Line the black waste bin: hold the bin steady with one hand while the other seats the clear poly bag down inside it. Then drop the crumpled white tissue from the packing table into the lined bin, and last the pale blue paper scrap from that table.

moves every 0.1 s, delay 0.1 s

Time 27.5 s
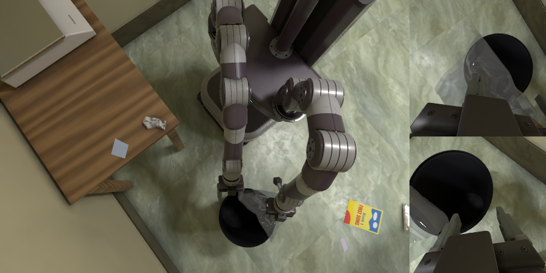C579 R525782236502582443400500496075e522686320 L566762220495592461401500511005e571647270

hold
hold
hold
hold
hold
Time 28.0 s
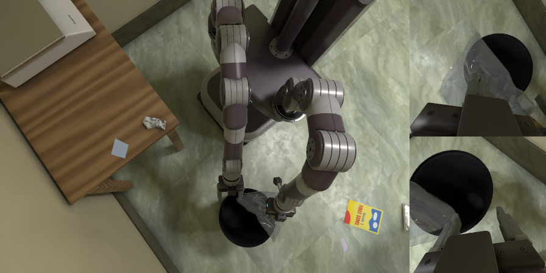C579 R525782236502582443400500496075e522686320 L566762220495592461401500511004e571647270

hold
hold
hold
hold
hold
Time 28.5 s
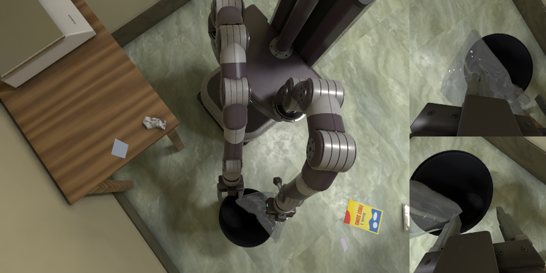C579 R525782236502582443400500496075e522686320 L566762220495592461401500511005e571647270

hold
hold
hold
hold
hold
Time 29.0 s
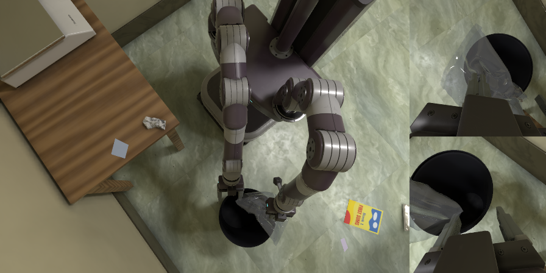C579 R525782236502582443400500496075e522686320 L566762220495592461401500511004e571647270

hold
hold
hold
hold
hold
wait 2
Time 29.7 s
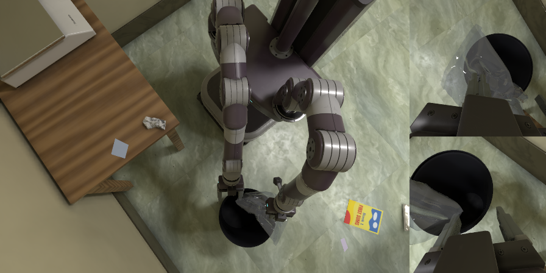C579 R525782236502582443400500496075e522686320 L566762220495592461401500511004e571647270

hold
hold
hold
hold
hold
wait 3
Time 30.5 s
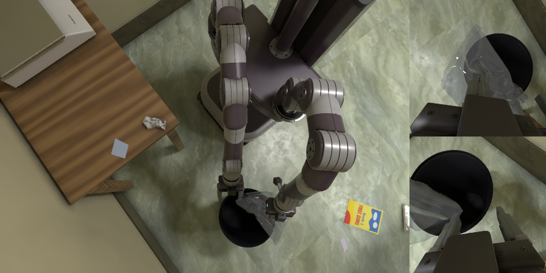C579 R525782236502582443400500496075e522686320 L566762220495592461401500511004e571647270

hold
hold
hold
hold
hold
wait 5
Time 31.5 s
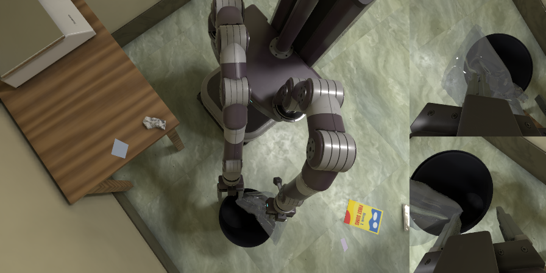C579 R525782236502582443400500496075e522686320 L566762220495592461401500511004e571647270

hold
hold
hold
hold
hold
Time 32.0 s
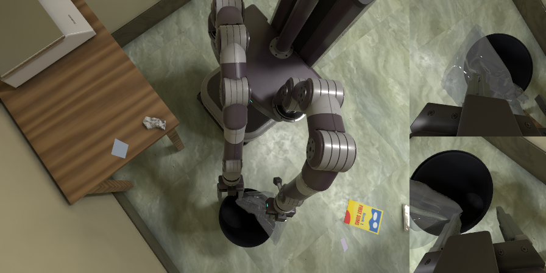C579 R525782236502582443400500496075e522686320 L566762220495592461401500511004e571647270

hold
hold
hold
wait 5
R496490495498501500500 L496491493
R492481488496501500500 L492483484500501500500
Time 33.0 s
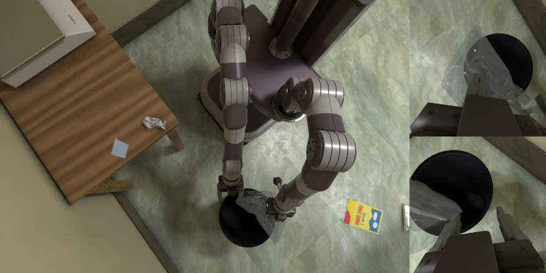C579 R525782236502582443400500496075e522686320 L566762220495592461401500511004e571647270

R488473481493502500500 L489475477500502500500
R486469477491502499500 L486470472500502500500
R485466476491503500500 L485468470500502500500
R485468477491502500500 L485469471500502500500
R487473481493502500500 L488474477500502500500
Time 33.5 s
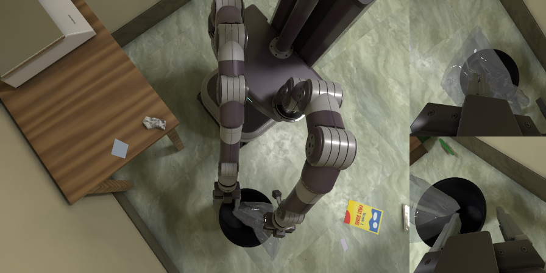C579 R519768226500574433400500499075e519683320 L560749207495592461401500513004e569643272

R491481487495501500500 L492481484
R495489493497501500500 L496490492
hold
R499498501499500500500
R500499501 L500499501
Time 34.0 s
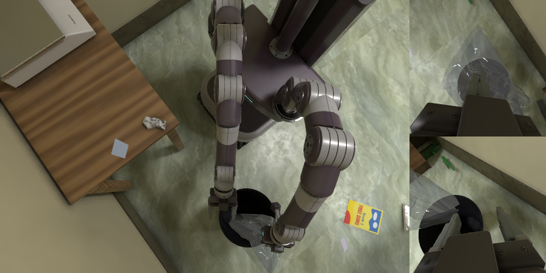C579 R515760219499569427400500502075e517682320 L556741199494592462401500515004e568642271

hold
hold
hold
R500501501 L500501501
R500507501e500509500 L500508501e500510500
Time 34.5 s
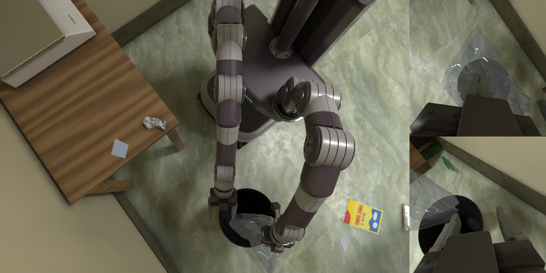C579 R515760219499568427400500502075e517682320 L556741199494592462401500515004e568642271

R500516501e500518500 L500516500e500519500
R499523501e500524499 L500522500e500524499
R499525500e500526499 L500524500e500524497
R500523501e500525499 L500523501e500523498
R500520501e500522500 L500521501e500522499
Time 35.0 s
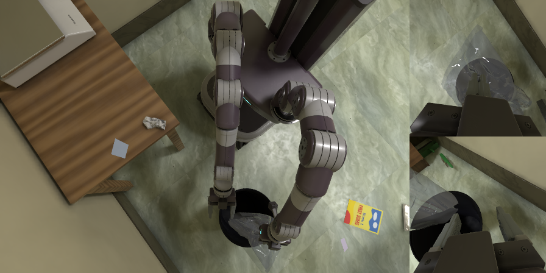C579 R515768219499568427400500502075e517692320 L556750199494592462401500515004e567651271

R500519500e500522500 L500519501e500521500
R500517500e500520500 L500517501e500520501
R500511501e500515501 L500511500e501517503
hold
L500499501
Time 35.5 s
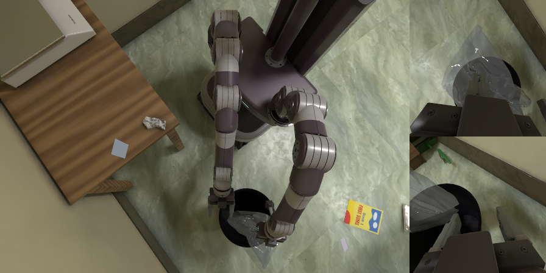C579 R515780219499568427400500502075e517702320 L556762199494592461401500515004e567662271

hold
hold
hold
hold
hold
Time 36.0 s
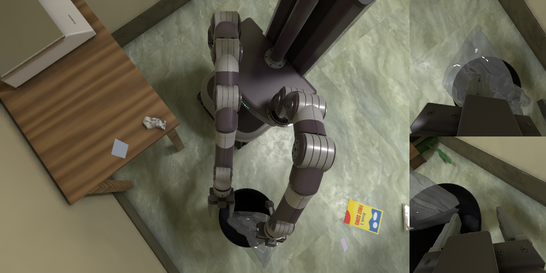C579 R515780219499568427400500502075e517702320 L556762199494592462401500515004e568662271

hold
hold
hold
hold
hold
hold
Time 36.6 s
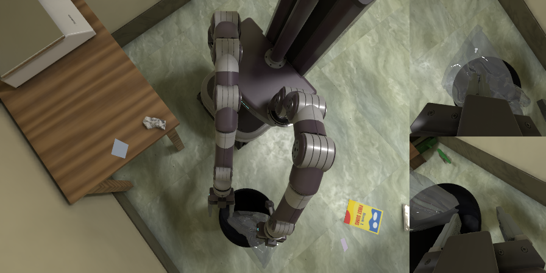C579 R515780219499568427400500502075e517702320 L556762199494592462401500515004e568662271

R500499500
R501501499
R501502498499500500500
R502502497498500500500
R502502496
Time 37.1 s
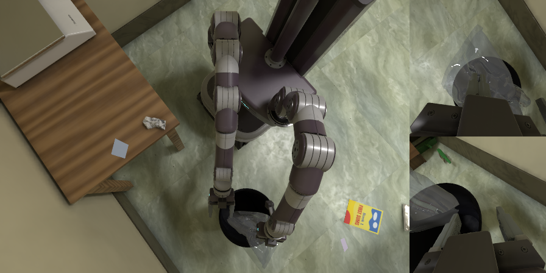C579 R515781219499568426400500502075e517703320 L556762199494592462401500515004e568662271

R502503497498500500500
R502503497
R503502497499499500500
R503502497499499501500
R502503498
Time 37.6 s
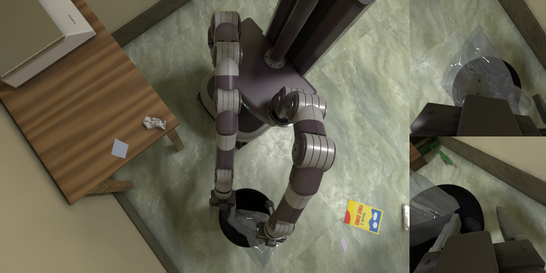C579 R516783217499566425400500501075e518707319 L556762199494592462401500515004e568662271

R501504498499500500500
R500504498
R500503498499500500500
R500504498
R501504498499500500500
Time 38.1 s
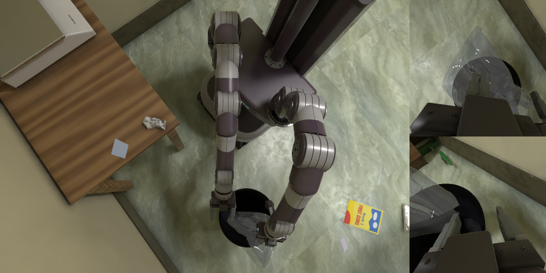C579 R517786215500565424400500501075e518711318 L556762199494592462401500515004e568662271

R501504499
R501504499
R500503498
hold
hold
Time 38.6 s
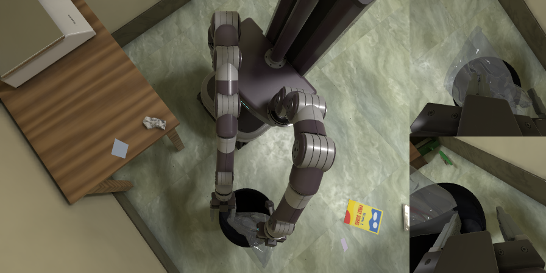C579 R517789214500565424400500500075e518715318 L556762199494592462401500515004e568662271

hold
hold
hold
hold
hold
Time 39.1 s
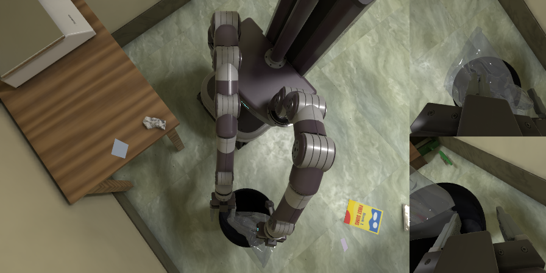C579 R517788214500565424400500501075e518715318 L556762199494592462401500515004e568662271

hold
hold
R498507501501500500500
R496515501502501500463
R495519501503501500500
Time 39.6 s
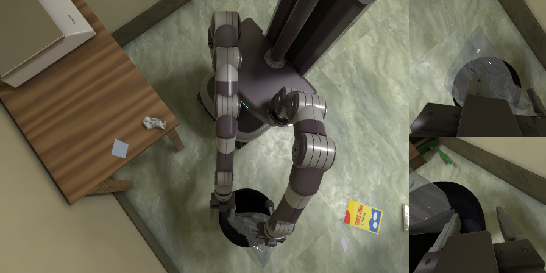C579 R517791214499566424400500501075e518716318 L556762199494592462401500515004e567662271

R495517500503501500500
R497509500
hold
R500499501500500500500
R500499501500500500470
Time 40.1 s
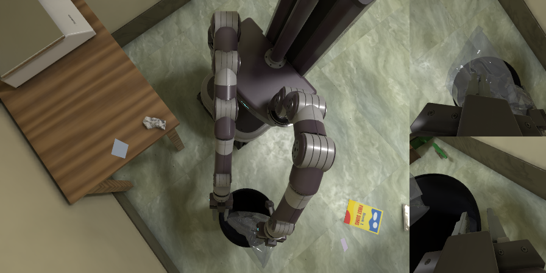C579 R515797214499568427400500502038e517724317 L556762199494592462401500515005e568662271

hold
hold
hold
hold
hold
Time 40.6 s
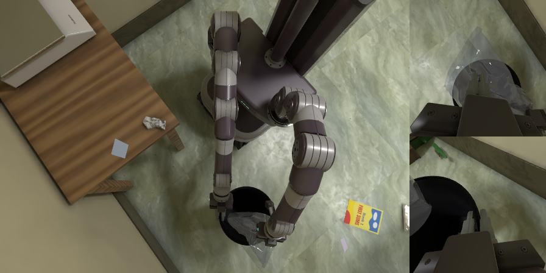C579 R515797214499568427400501502013e517724317 L556762199494592462401500515004e568662271

hold
hold
hold
hold
L492505508500503500500
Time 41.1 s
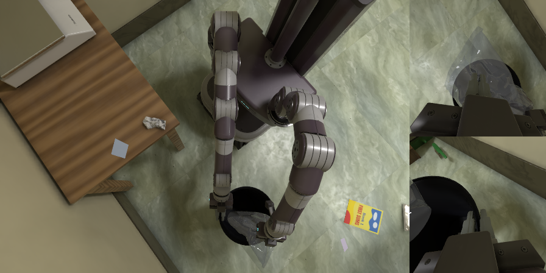C579 R515797214499568427400501502013e517724317 L556762199494592462401500515004e568662271

L484513517501506500500
L481526519504506499500
L483539518508506498500
L489547512510504498500
L494549506512502498500
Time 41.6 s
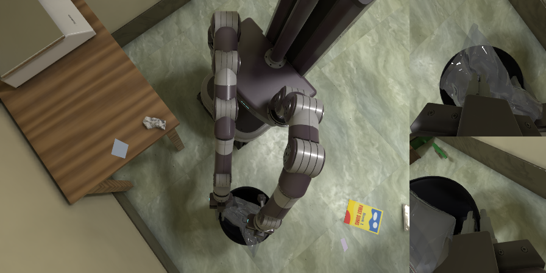C579 R515797214499568427400501502013e517724317 L548776207493595470403501524004e563667268

L497550503511501497500
L499550501509501497500
L499549500506500498500
L499549500505500499500
L499549500503500499500
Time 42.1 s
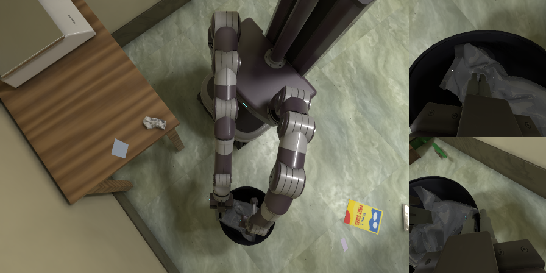C579 R515797214499568427400501502013e517724317 L547801207497599487403500526005e558689254

L499550499502500500500
L498550499
L498549500
L497549500499501500500
L497547499
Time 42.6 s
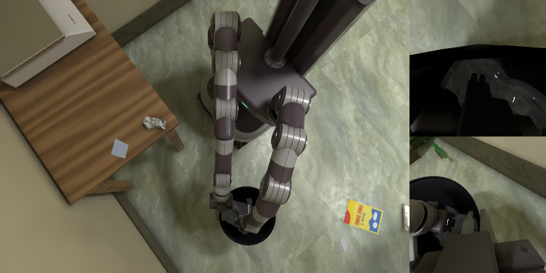C579 R515797214499568427400501502013e517723317 L546832207498600492403500526005e556714248

L498538499
L499528499
L499522499
L499519499
L499518499
